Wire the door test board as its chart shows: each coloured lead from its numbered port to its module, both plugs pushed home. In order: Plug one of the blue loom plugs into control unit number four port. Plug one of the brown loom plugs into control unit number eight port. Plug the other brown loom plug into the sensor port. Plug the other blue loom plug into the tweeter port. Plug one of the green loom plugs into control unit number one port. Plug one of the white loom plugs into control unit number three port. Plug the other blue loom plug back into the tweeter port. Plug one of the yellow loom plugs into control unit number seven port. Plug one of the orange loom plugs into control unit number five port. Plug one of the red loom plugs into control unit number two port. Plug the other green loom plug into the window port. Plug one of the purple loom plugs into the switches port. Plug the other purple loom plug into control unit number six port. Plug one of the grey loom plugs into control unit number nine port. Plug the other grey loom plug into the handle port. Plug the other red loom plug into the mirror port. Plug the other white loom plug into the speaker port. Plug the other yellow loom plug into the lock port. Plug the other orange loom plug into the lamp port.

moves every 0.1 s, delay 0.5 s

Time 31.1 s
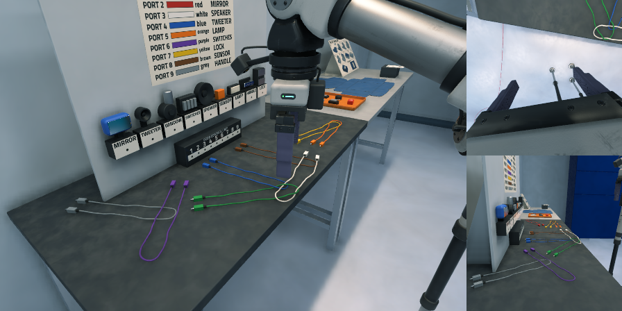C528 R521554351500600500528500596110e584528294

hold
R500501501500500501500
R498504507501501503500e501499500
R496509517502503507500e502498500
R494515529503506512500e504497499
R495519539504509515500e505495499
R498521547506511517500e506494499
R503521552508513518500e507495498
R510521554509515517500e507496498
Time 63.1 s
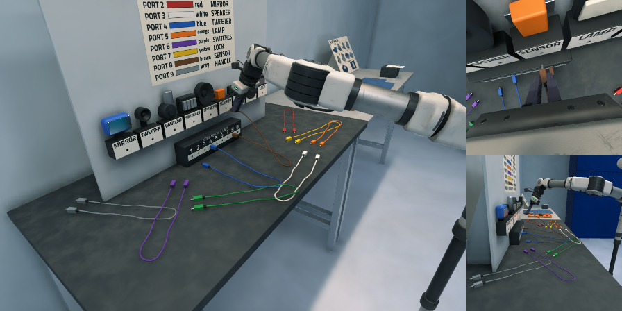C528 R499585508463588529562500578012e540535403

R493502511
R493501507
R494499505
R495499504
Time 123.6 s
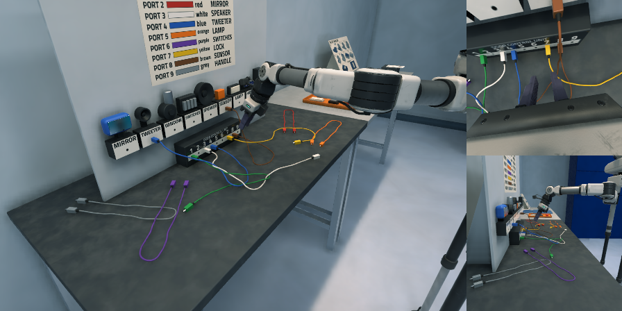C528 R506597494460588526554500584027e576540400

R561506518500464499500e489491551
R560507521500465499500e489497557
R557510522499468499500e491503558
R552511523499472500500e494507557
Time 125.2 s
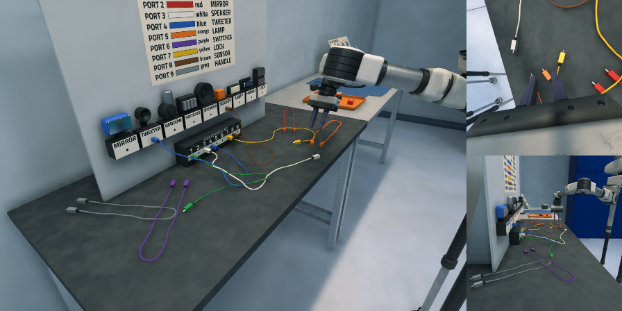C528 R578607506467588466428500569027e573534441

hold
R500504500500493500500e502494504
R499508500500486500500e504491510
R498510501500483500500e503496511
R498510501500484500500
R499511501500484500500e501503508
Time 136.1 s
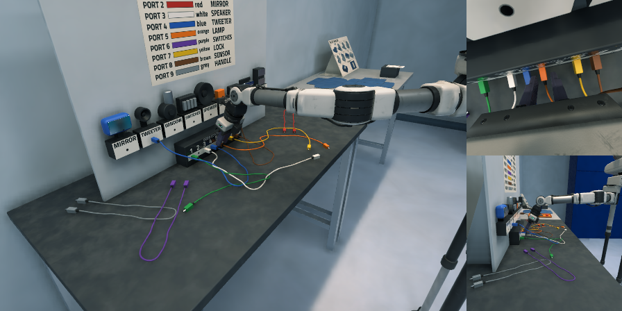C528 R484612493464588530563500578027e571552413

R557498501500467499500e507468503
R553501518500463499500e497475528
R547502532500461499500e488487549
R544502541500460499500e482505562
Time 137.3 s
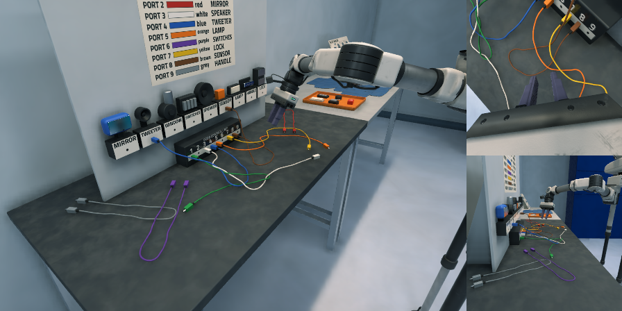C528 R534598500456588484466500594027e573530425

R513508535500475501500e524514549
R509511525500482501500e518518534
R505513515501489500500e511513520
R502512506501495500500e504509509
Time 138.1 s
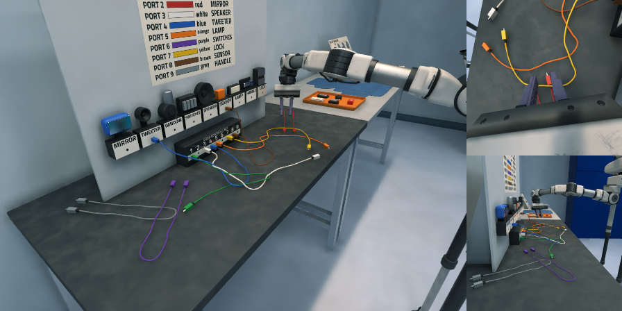C528 R554604538491588454402500519027e585541479

R500501500
hold
hold
R498514495
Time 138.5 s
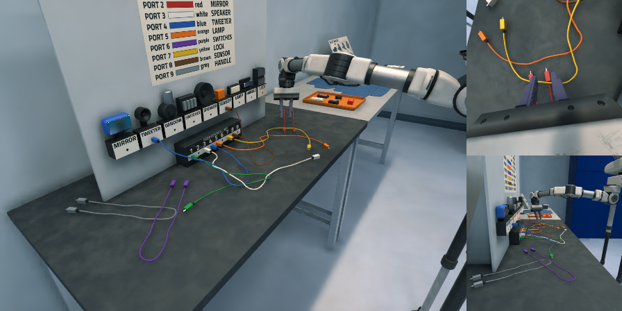C528 R555607540493588454401500515027e586543481

R496527491500501500500
R496531492
R497524496
R499516499
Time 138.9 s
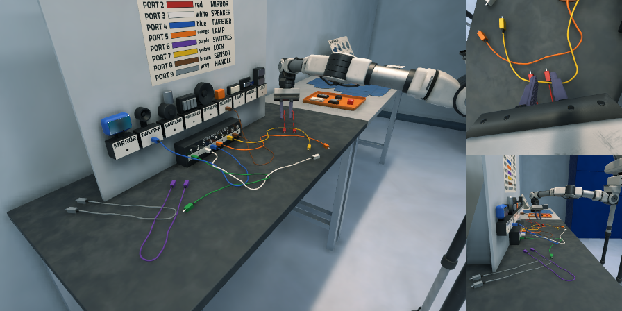C528 R555608540493588454401500515027e586544481

R500510500
R501505504
R501502507
R502500508
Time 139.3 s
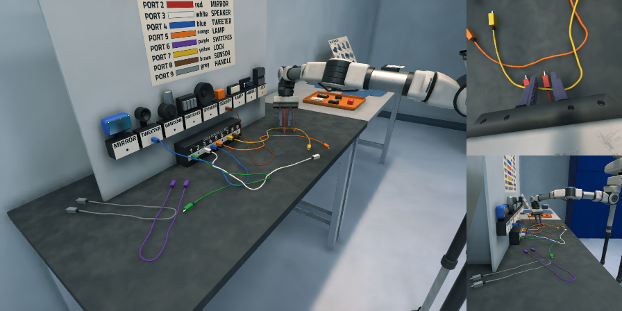C528 R554618537493588454401500516027e584548479

R501500506
R501500504
R500500502
hold
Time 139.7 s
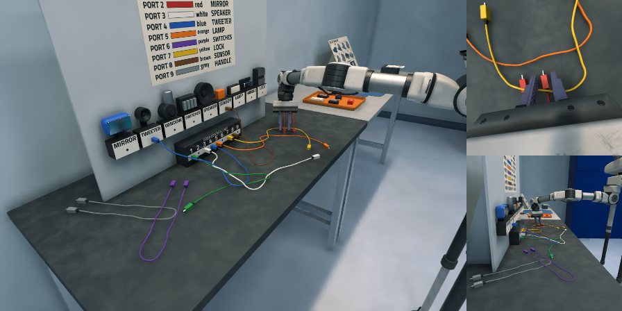C528 R554621538493588454401500516027e584551479

hold
hold
R500500500500500500473
hold
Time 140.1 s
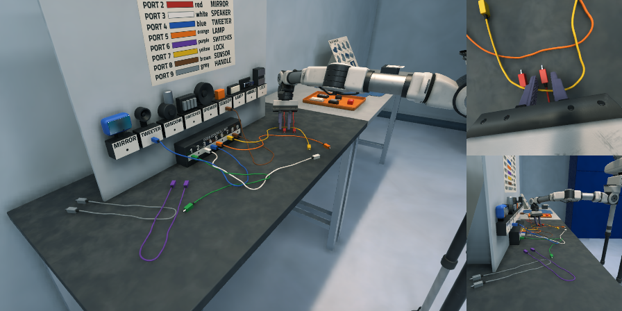C528 R554621540493588454401500516027e586552482

hold
hold
hold
hold
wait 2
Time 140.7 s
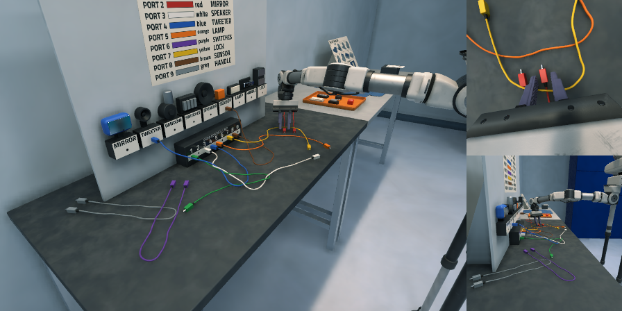C528 R554621540493588454401500516021e586552483

R500490500e500492501
R501480500e500485500
R501471500
R500471500
R499479500
hold
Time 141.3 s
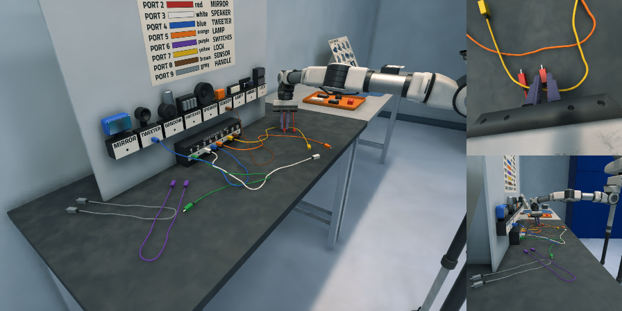C528 R554621540493588454401500516012e586552483

R500499500
hold
hold
hold
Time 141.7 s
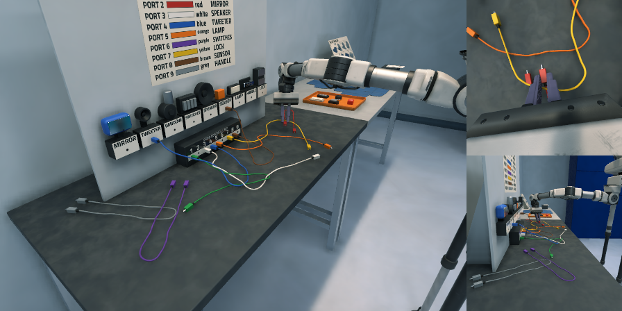C528 R554613540492588454401500516012e586545482

hold
R499500498500502500500
R496499484500509500500
R491498467500517500500
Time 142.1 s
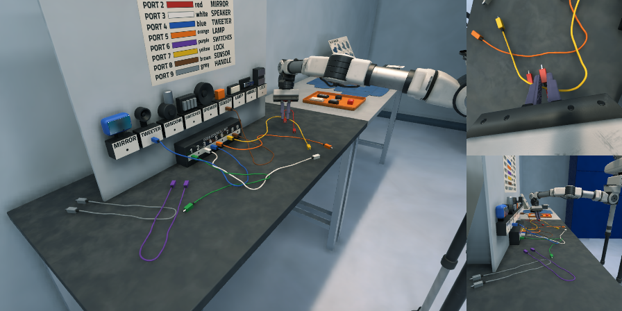C528 R554609540493588454401500516012e586545482

R485497450500525500500e471473440
R480496442500530500500e475469430
R474495440500534500500e480472426
R469495443500536500500e487476426
R464494446500537499500e493482425
R461494448499537499500e496496422
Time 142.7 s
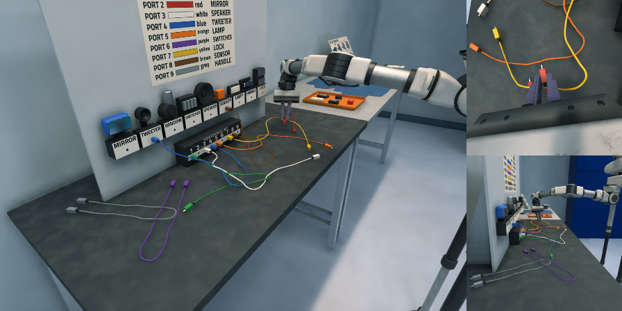C528 R553609534486588455404500528012e581541473

R458494449499537500500e502500422
R457494451500537500500e510496425
R455494454500538500500e515498431
R452493458500538500500e516505439
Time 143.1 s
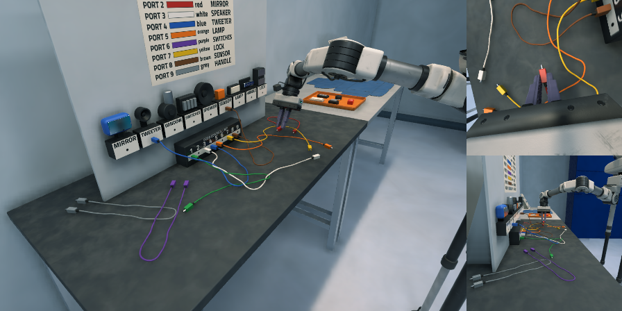C528 R544608513469588465423499564012e574530443

R450494462500538500500e514512450
R449496466500537500500e511518461
R446497472500534501500e503525478
R442498479500530501500e495530496
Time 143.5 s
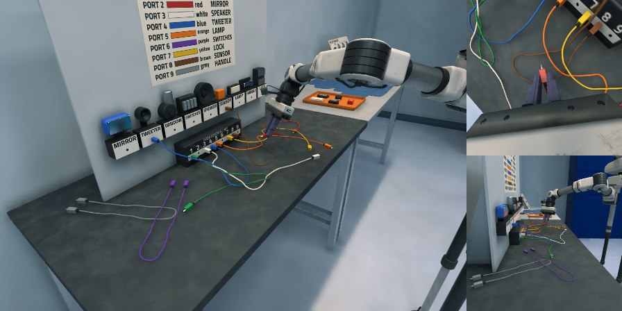C528 R526605488455589487473500596012e575527411

R442501489500524501500e487530515
R445505498500517500500
R455512505500511500500
R466519508500506501500
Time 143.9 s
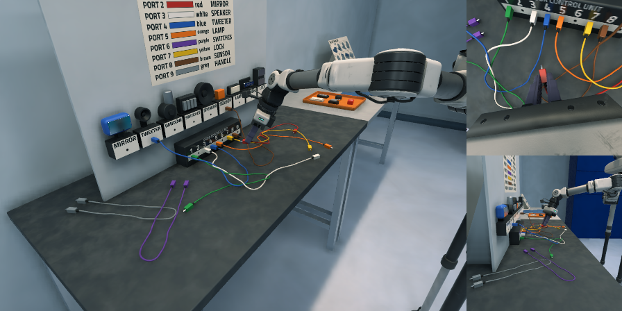C528 R507602472456589512526500596012e582532390

R479522508500503501500
R489521506
R496516505
R499510503
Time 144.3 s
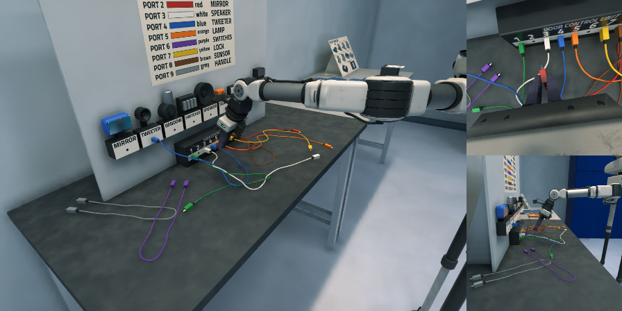C528 R483603465462589527558500582012e577544394

R500505502
hold
hold
R500501500
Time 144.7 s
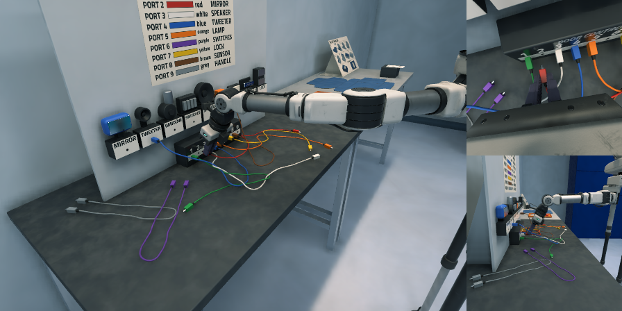C528 R473611468464588530562499578012e573553405

hold
hold
hold
R498500505
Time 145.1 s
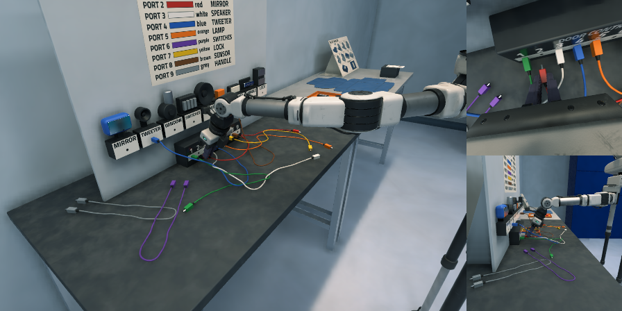C528 R472614468464588529562500578012e573555406

R496501509
R494501510e496498515
R493501507
R494500505
R495500505
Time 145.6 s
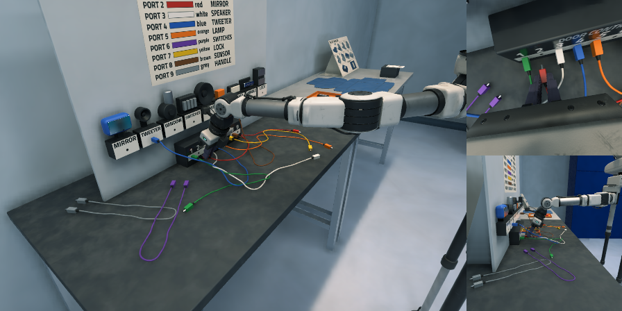C528 R472614468464588529562500578012e572555406

R496500504
R497500503
hold
hold
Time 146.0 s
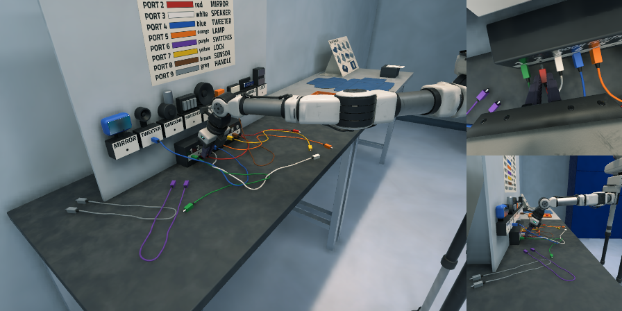C528 R470614471464588529562500578012e571555412

R499500502500500501500
hold
hold
R496500503
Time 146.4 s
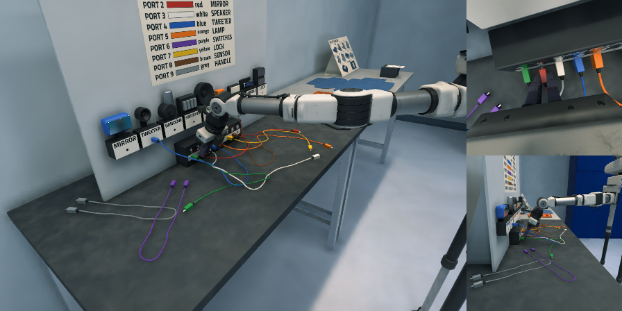C528 R468614473464589529562500578012e571555415

R494500505
R493500507
R493500507
R494500506
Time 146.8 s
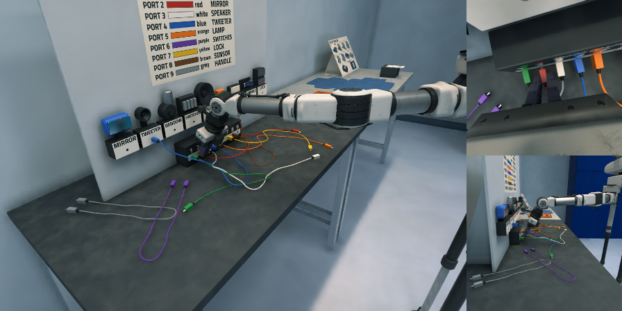C528 R468614473464589528562500578012e571555416

hold
hold
R498500502
R501500499
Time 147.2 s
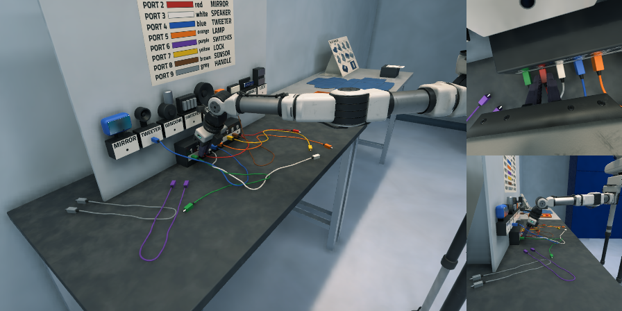C528 R467614474464589528562500578012e570556419

hold
R501499499
hold
hold
